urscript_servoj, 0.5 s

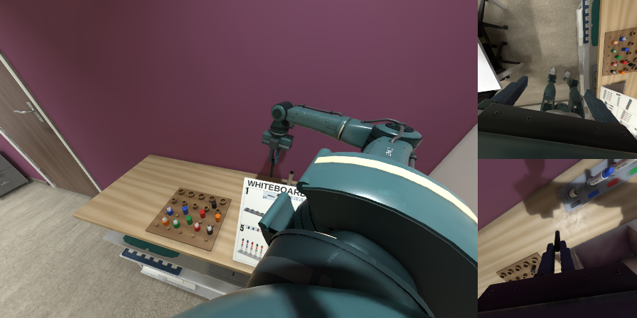R joints 109 103 -109 95 87 -89 76, 303 -592 222, 1 1 -100, -99 -11 -1, 12. L joints 125 38 -97 105 -59 98 -113, 393 140 443, 0 0 -100, 0 -100 0, 110. Torso joints 479. Base. Head -52 36. Camera 83 -69 623, 50 -64 -59, -79 -62 0
servoj([1.9074, 1.7913, -1.9077, 1.6497, 1.5108, -1.5596, 1.3351]) # right
rq_move(228) # right
servoj([2.1896, 0.6669, -1.6952, 1.8261, -1.0361, 1.7019, -1.9751]) # left
rq_move(0) # left
set_torso([0.479])
set_base([0.000, 0.000, 0.0000])
set_head([-0.9074, 0.6289])

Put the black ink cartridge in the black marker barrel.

servoj([1.9271, 1.8741, -1.8334, 1.3916, 1.4627, -1.6254, 0.9936]) # right
rq_move(237) # right
servoj([2.1879, 0.6676, -1.6964, 1.8277, -1.0382, 1.6996, -1.9753]) # left
set_torso([0.481])
set_base([0.000, 0.000, 0.0001])
